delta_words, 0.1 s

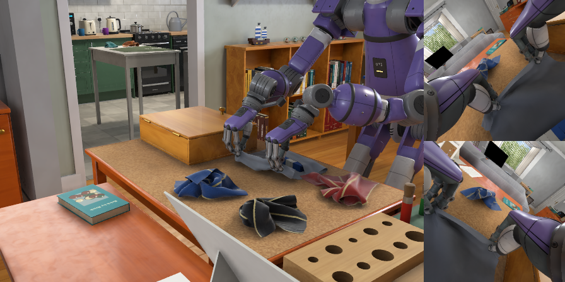R 77 419 1227, -6 100 -4, -76 -7 -64, 0, tips 15 38 125, 22 51 126, 3 46 125, -12 47 122. L 178 421 1115, -6 100 -4, 91 7 41, 0, tips 15 -38 125, 21 -52 126, 5 -49 127, -13 -47 121. Base. Camera 1239, 0 30 95, 100 1 0

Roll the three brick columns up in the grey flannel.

R right 5 up 11 away 4 tipnear 1 tipleft 1 open 1t504532484i497479490m502492495r500500500 L right 5 up 8 away 3 tipnear 1 tipleft 1 open 1t504466484i499519491m500511494r500500500 B500500500
